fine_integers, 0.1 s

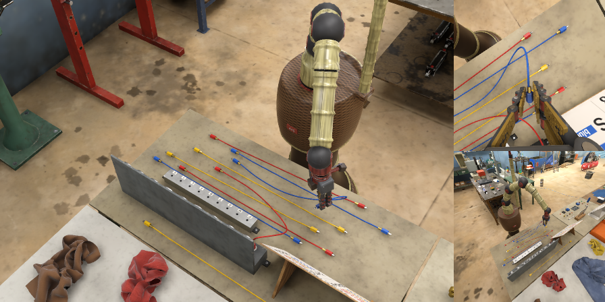R 499 384 153, -13 6 -99, 40 92 0, 17. Base. Camera 1509 977 1792, -44 -48 -76, -69 72 -6
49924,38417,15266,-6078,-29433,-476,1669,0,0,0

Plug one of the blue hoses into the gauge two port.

51426,33975,15551,-9849,-27490,-1205,0,1,7,3
